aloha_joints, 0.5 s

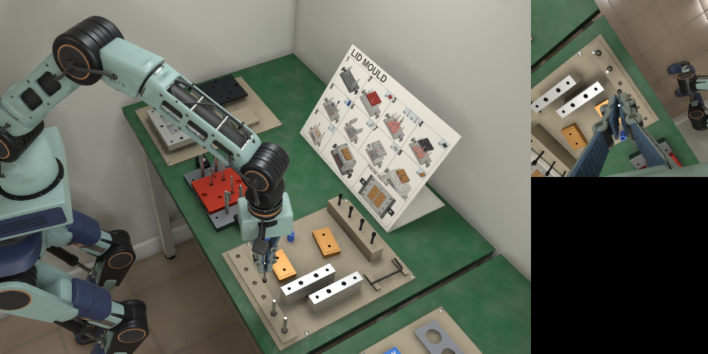R joints 36 41 -8 78 6 61 -125, 473 -386 141, 0 -1 -100, -99 16 -1, 3. Torso joints 335. Base. Camera 267 -964 1059, 23 64 -73, 95 -32 1
[0.622, 0.712, -0.145, 1.354, 0.103, 1.073, -2.188, 0.02, 0.335, 0.000, 0.000, 0.000]

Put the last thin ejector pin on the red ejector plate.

[0.525, 0.571, -0.167, 1.482, 0.101, 1.097, -2.119, 0.00, 0.335, 0.000, 0.000, 0.000]
